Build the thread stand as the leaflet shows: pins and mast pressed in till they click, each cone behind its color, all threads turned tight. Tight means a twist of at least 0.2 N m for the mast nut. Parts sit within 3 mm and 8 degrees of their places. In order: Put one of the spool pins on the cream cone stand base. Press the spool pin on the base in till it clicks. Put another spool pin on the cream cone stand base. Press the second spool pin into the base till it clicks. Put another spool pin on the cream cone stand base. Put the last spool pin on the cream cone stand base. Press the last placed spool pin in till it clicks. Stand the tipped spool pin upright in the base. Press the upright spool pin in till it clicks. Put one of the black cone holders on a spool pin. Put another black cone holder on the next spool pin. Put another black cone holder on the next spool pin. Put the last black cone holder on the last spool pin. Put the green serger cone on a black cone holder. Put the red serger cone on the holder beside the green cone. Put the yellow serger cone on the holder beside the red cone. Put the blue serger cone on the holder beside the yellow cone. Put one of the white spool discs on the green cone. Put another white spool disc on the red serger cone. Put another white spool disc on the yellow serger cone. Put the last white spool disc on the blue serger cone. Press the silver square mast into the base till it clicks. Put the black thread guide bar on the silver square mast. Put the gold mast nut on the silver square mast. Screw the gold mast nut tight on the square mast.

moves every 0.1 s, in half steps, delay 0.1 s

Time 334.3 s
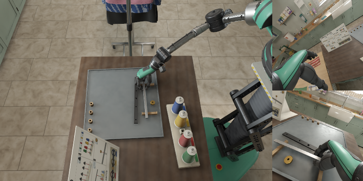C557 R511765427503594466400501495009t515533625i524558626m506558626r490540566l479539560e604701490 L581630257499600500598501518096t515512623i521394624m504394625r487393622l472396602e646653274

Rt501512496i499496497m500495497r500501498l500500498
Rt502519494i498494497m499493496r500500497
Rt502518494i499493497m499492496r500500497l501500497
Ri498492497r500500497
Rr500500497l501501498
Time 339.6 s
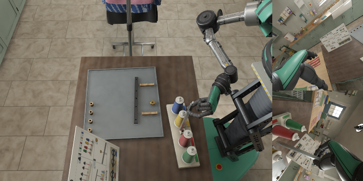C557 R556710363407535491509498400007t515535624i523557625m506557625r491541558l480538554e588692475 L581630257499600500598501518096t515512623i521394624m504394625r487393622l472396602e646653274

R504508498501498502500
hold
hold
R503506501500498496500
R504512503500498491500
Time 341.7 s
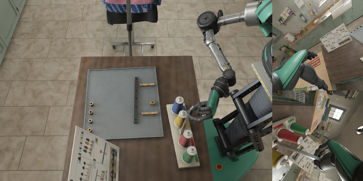C557 R557716362408537489511499401007t513535624i523557625m506557625r491541558l480538554e589694475 L581630257499600500598501518096t515512623i521394624m504394625r487393622l472396602e646653274

R499486503
R498486501
hold
hold
hold
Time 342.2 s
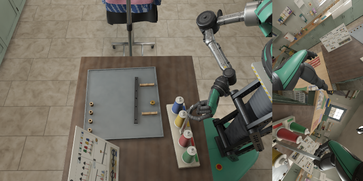C557 R556714362408538490511500401007t514535624i523557625m506557625r491541558l480538554e588693475 L580630257499600500598501518096t515512623i521394624m504394625r487393622l472396602e646653274

hold
R506498504
R512498507
R510502507
R504506503
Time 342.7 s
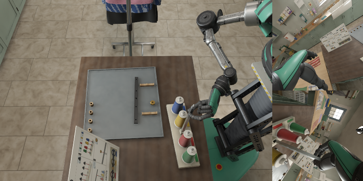C557 R558714363408538490511499401007t514535624i523557625m506557625r491541558l480538554e589693476 L581630257499600500598501518096t515512623i521394624m504394625r487393622l472396602e646653274

R497508499
R496506497
R495504498
R496504497
R496502497
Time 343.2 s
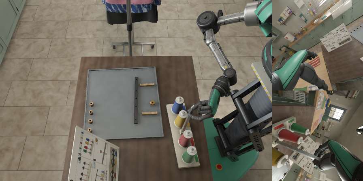C557 R557715363408538490511500401007t514535624i523557625m506557625r491541558l480538554e589694476 L581630257499600500598501518096t515512623i521394624m504394625r487393622l472396602e646653274

R499502498
R500502500
R501504502
R501504502
R503506501
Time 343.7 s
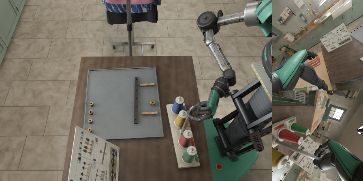C557 R557716363408538490511500401007t514535624i523557625m506557625r491541558l480538554e589694475 L581630257499600500598501518096t515512623i521394624m504394625r487393622l472396602e646653274

hold
hold
hold
R496500500t502512496i500495498m500495498r499499507l499501504
R492502497501500497500t503525490i498489496m499489495r499500504l499502502
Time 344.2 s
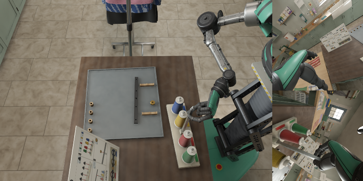C557 R557717363408538490511500401007t514535624i523557625m506557625r491541558l480538555e590695476 L581630257499600500598501518096t515512623i521394624m504394625r487393622l472396602e646653274

R494508496t505535483i497484493m499484491r500501500l500501500
R497514499r500500497l501501498
R501520502t505533484i497483493r500500497l501501498e503502501
R501518502m497483491r500501497l501501498
R500518500r500501497l500500498
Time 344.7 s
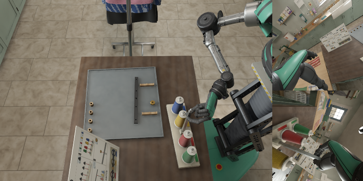C557 R556721362409539490511500401006t515536624i523557625m509557625r490541560l479540555e590695475 L581630257499600500598501518096t515512623i521394624m504394625r487393622l472396602e646653274

R500520500
R501526502r500501498l500500498
R501530502
R499528503t507534483m496485492l500501499
hold
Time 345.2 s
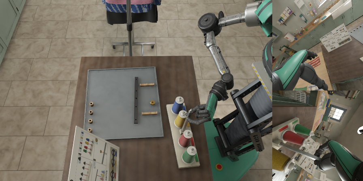C557 R557722362408537489511499401005t510535624i522556625m509556624r490542556l479540552e591696475 L581630257498600500598502518096t515512623i521394624m504394625r487393622l472396602e646653274

hold
hold
hold
R494512501
R494504501
R496496500
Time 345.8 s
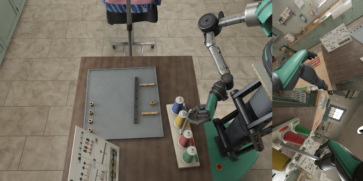C557 R557723362408538489511499401005t509536624i522556625m509556624r490542556l478541552e591697475 L581630257498600500598502518096t515512623i521394624m504394625r487393622l472396602e646653274

R496492500
R496492500
hold
hold
Rt503518494i499492497m498492497
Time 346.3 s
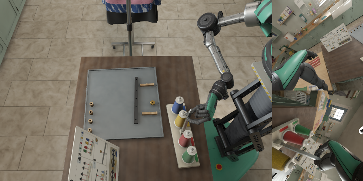C557 R557722362409540490511500401006t512536624i522556625m509557625r490542556l478541552e590696475 L581630257499600500598501518096t515512623i521394624m504394625r487393622l472396602e646653274

R496494500t499500500i500499500m500499500
Rt500499500i500501500m500501500
Rt500499500i500502500m500501500
Rt500499499m500502499
Rt500498499i499503499m500502499
Rt501492500i500509500m500508500r500499502l500499502
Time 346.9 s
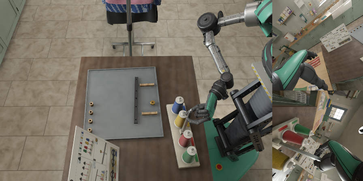C557 R556721362409539490511500401011t512533624i523559625m509559625r490542556l478541552e590695475 L581630257499600500598501518096t515512623i521394624m504394625r487393622l472396602e646653274

Rt502490500i501510500m500510500r500498506l501497503
Rt502493501l501499505
Ri501504500m498504500
Rt501500500r500500502l500500502
Rm498501500r500500502l500500502
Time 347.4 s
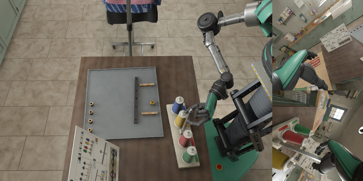C557 R556721362409539490511500401031t514523624i523569625m509569625r490540562l479539556e590695475 L581630257499600500598501518096t515512623i521394624m504394625r487393622l472396602e646653274

Rt501500500
Rm499500500r500500502l500500502
R504498500r500500502
R512496501
R529492504
R547486507
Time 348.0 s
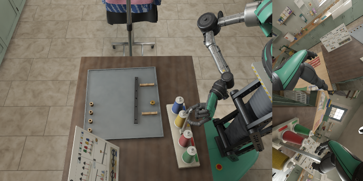C557 R557721362409539490511500401031t515524624i524570625m506570625r490540565l478539559e590696475 L581630257499600500598501518096t515512623i521394624m504394625r487393622l472396602e646653274

R547474507
R528460503e489488496
R507452501
R500452500
R499464498
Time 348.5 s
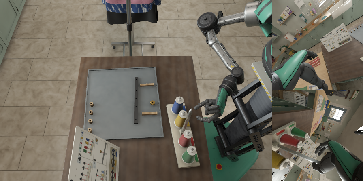C557 R565713363409539490511500401031t515524624i524570625m506570625r490540566l478539559e589694475 L581630257499600500598501518096t515512623i521394624m504394625r487393622l472396602e646653274

R500482500
R500494500
hold
hold
Rt500499501i500502501m500499500
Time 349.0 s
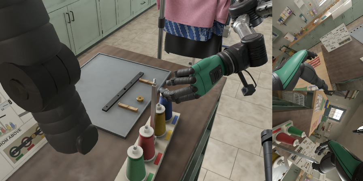C538 R520593372416539537460500408031t515524624i524570625m506570625r490540566l478539559e595578456 L481515271499600501594501466096t515512623i521394624m504394625r487393622l472396602e546538254

Rt500492501i499511502m499492496
Rt500479502i496523502m499481479
Rt500471500i494528499m500475461
Rt500473497i493524496m501484459
Rm501495475
Rm501499490
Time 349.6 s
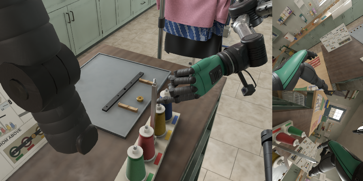C538 R520594372416539537460500408057t515499626i519597627m505546594r490540566l478539559e595578456 L481515271499600501594501466096t515512623i521394624m504394625r487393622l472396602e546538254

Rm500500495
hold
R503500510496504499500t500509501i499495501
R509504526488514496500t500515501i499490501
R514506539482522495500t501514499i500487501
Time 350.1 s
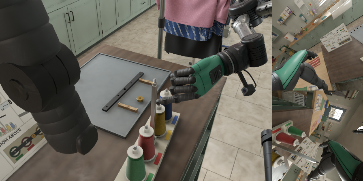C538 R520594372416539537460500408071t515488623i515605624m506544575r490540566l478539559e596578457 L481515271499600501594501466096t515512623i521394624m504394625r487393622l472396602e546538254

R515508545479528492500t500511494i500486494
R514508549476530493500t500511488i500487488
R512508550476530493500t500511484i501487483
R509510550477528491500t501510488i501490488e527506514
R507514549477528491500t502512493i502490494e524504512
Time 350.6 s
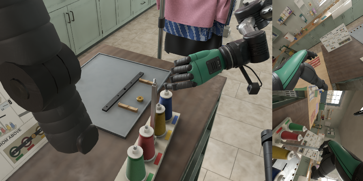C538 R524596384429553546439485422034t516513613i515580613m506544574r490540566l478539559e603582459 L481515271499600501594501466096t515512623i521394624m504394625r487393622l472396602e546538254

R506516551476530493500t501510498i501491499e525504510
R503516551476530493500t500503499i501494499m500500499
R500516552477530491500t499497500i500499500m500499500
R498520552477530491500t500499500i500499500
R492522553476530493500
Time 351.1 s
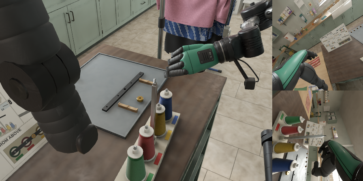C538 R526601397446568549420476445019t516522606i517569607m506544574r490540566l478539559e610583462 L481515272499600501594501466096t515512623i521394624m504394625r487393622l472396602e546538254

R490522552476528493500t501504500
R488526552477528491500t501506498i501494498m500501499r500500499
R482528553477528491500t500502500i500500501m500501500r500500501
R478532553474530492500t500503499i500497499m500500499r499500500
R473534552476530493500t500499501i500503501m500500501r500500501
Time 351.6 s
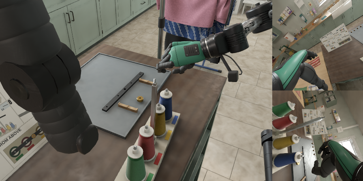C538 R524608411464582545407474473013t517527606i518566607m506544574r490540565l478539559e615584464 L481515271499600501594501466096t515512623i521394624m504394625r487393622l472396602e546538254

R469538551476528493500
R463540552479526492500
R458544553479528492500e489504492
R452550552476528493500e482506487
R446554553476528493500e475510483
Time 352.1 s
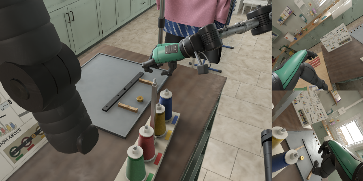C538 R517617423479591535403477500015t517526606i518568608m506544574r490540566l478539559e615586462 L481515271499600501594501466096t515512623i521394624m504394625r487393622l472396602e546538254

R440558553476528493500e470512477
R435560554476528493500
R434560556476528493500
R435562557477528494500
R437560556476528496500
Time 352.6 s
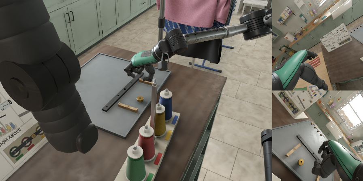C538 R501634437494599516406490531015t517526606i518568608m506544575r490540566l478539559e606588456 L481515272499600501594501466096t515512623i521394624m504394625r487393622l472396602e546538254

R444554549479526495500
R455540539485520497500
R471524524491512499500
R488510511
hold
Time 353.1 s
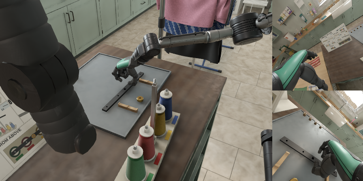C538 R489647447501600501413500549015t517526606i518568608m506544575r490540566l478539559e594587446 L480515272499600501594501466096t515512623i521394624m504394625r487393622l472396602e546538254

hold
hold
R500520500500500500500
R500542500500500497500
R500548500
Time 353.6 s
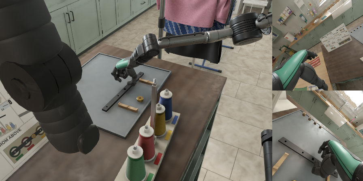C538 R488648448500600500414500550015t517526606i518568608m506544575r490540566l478539559e594588446 L481515271499600501594501466096t515512623i521394624m504394625r487393622l472396602e546538254

R500536500
R500520500
hold
hold
Ri499500500
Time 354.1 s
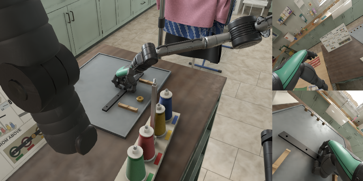C538 R488656448502600500414501550015t517526606i518568608m506544575r490540566l478539559e592589442 L481515271499600501594501466096t515512623i521394624m504394625r487393622l472396602e546538254

hold
R500502500
hold
R501502498
hold
Ri500500501
R500502500
Rt500503500i500498501
Rt500505500i500495501
hold
Ri500495500
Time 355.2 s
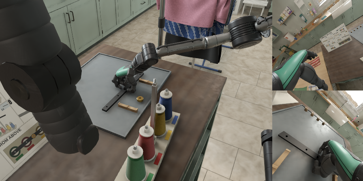C538 R488656448501600500414501550012t517528607i517567608m506544575r490540566l478539559e592589442 L481515271499600501594501466096t515512623i521394624m504394625r487393622l472396602e546538254

Ri500495500
Rt500497500i500499500
Rt500501499i500497499m500500499r500500499
Rt501505497i501495497m500500497r500500497l501500498
Rt501508496i502492496
R502494501m500500497r500500497l501501497
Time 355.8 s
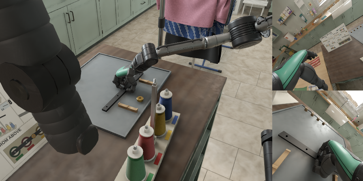C538 R488657448501600500414501550007t517530606i518562607m506543573r490540565l479539559e592589442 L481515271499600501594501466096t515512623i521394624m504394625r487393622l472396602e546538254

R502486501t500508497i501491497m500500497r500500497
R500478500m500500497l500500498
R500476500i501490496m500500497r500500497l500500498
R500482500m500500497l500500498
Rm500500497r500500497l500501498
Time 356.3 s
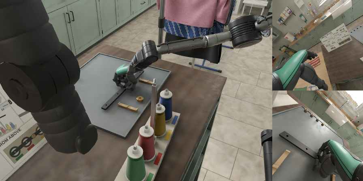C538 R488653448501600500414501550007t518531606i518562608m506544568r491540561l479540555e593588444 L481515272499600501594501466096t515512623i521394624m504394625r487393622l472396602e546538254

hold
Rm500500497r499501498l500501498
Rl501499500
hold
hold
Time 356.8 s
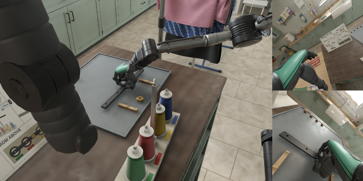C538 R488652448502600500414501550007t518531607i518562608m506544564r490541558l479540553e593588444 L481515272499600501594501466096t515512623i521394624m504394625r487393622l472396602e546538254

Rr500500499l501499501
hold
Rl501499501
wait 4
R506484485
R511466466e511498515
R518446447500498500500
R522434434500496500500
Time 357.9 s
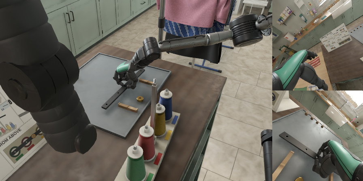C538 R490648443501600500414501550007t518531607i518562608m506544563r490541557l479539554e594588445 L480515272499600501594501466096t515512623i521394624m504394625r487393622l472396602e546538254

R523426426500496500500
R524424424500496500500
R524424424500496497500
R524424424500496497500
R524424424500496497500
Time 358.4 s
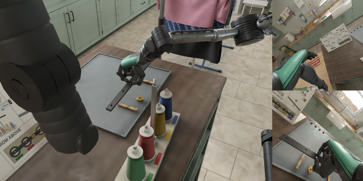C538 R495629425501600500412500547007t518531607i518561608m506544563r490541557l479539554e596589447 L481515271499600501594501466096t515512623i521394624m504394625r487393622l472396602e546538254

R524424424500496500500
R525424422500496500500
R524424421500496497500e468484480
R522424423500496497500
R522424423501496498500
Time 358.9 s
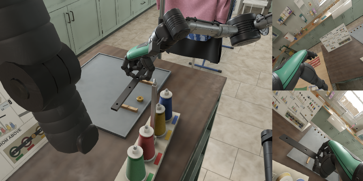C538 R502610405501600500410500544007t518531607i518561608m506544563r490541557l479539554e591587443 L481515272499600501594501466096t515512623i521394624m504394625r487393622l472396602e546538254

R525424422500496500500
R524424424498496499500e455456481
R524426424500496497500e449432493
R522430430501496498500e449420496
R517444444e462434495
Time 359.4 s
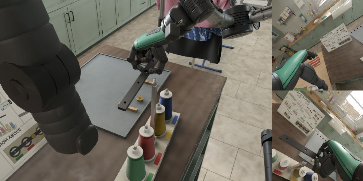C538 R507593387501600500409500542007t518531607i518561608m506544563r490541557l479539554e580578438 L481515271499600501594501466096t515512623i521394624m504394625r487393622l472396602e546538254

R512458462498498499500e473448493
R507478480498498499500e487472498
hold
hold
hold
